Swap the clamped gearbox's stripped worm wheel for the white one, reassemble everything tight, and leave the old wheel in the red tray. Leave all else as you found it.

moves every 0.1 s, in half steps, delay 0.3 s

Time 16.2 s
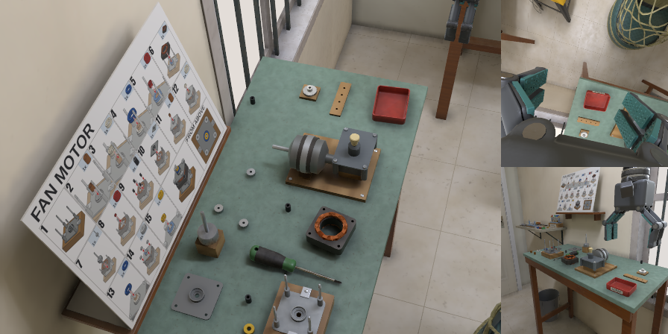C553 R590761534499600499465499406112e636642442

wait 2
Re492500496
hold
Re492490504
R500502498e492482508
Re491478511
Re491480513
Re491476513
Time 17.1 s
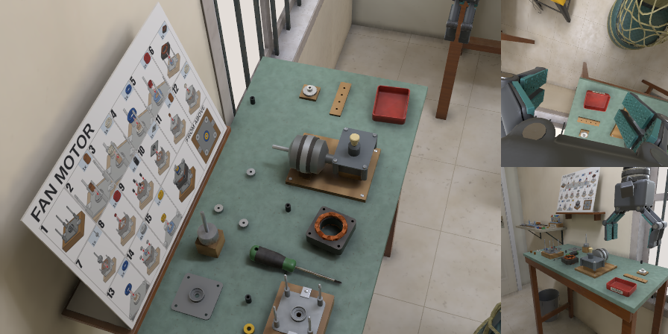C553 R590761535499600499465499406112e634641442

Re489474515
Re489470519
Re487468521
Re485466521
R500500500e483466523
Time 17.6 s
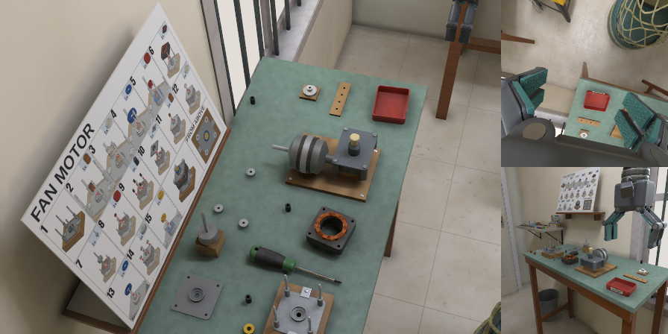C553 R590761534499600499465499406112e632635446

Re483464525
Re484464527
Re484464527
Re484464529
Re484466531
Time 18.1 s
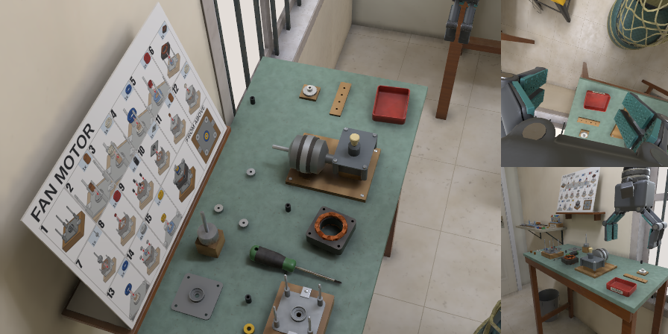C553 R590761535499600499465499406112e628626452

R500500500e484466529
Re484468531
Re484468531
Re484468531
Re484470533
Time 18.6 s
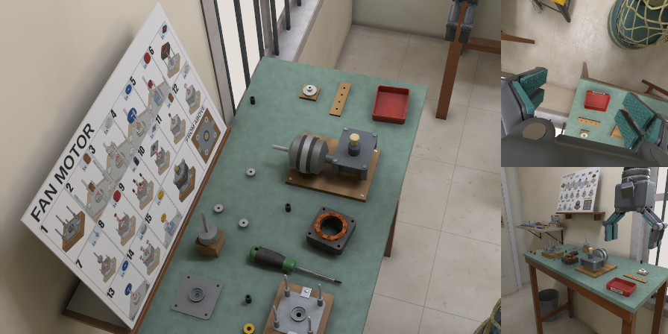C553 R590762535499600499465499406112e623616460

Re484470533
Re484470533
Re484472535
Re484472535
Re484474535
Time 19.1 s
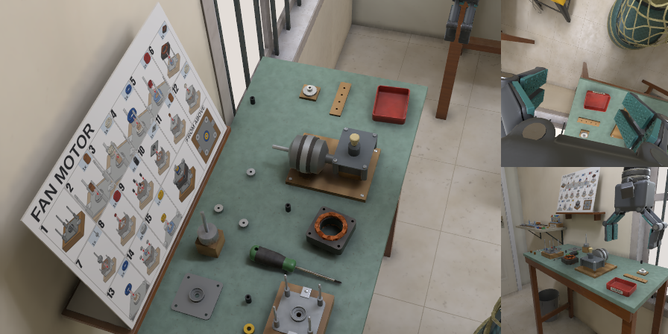C553 R590761535499600499465499406112e618608469

Re486474535
R502498498e486478533
Re490482527
Re493486522
Re493490518
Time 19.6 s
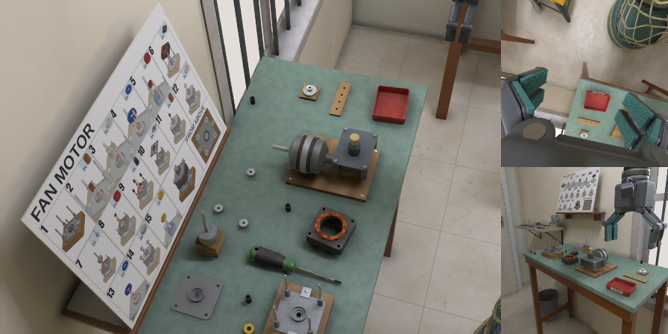C553 R590761534499600499465499406112e614601478

R500498500
Re497494510
hold
hold
hold
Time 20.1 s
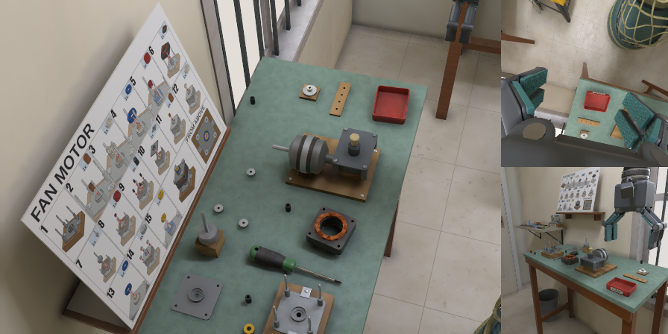C553 R590762534499600499465499406112e611597484

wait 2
R500498498
R498502492498496498500
R493508482494492496500
R488516473492488496500e493506518
R486520463490484495500e493508526
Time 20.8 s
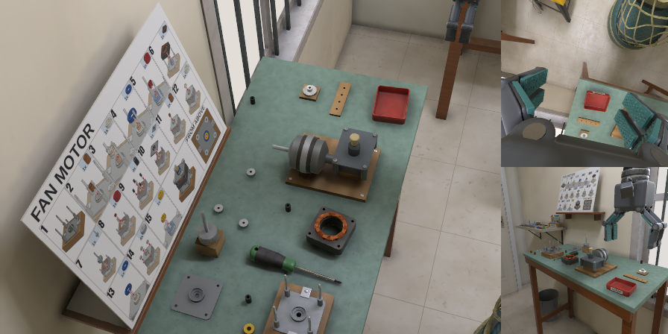C553 R590761534499600499465499406112e611597485

R485524453486480493500e491512527
R483526441482474493500e488518529
R482528433479470491500e486520533
R482528425477468491500e484524541
R483528421475464489500e485526545
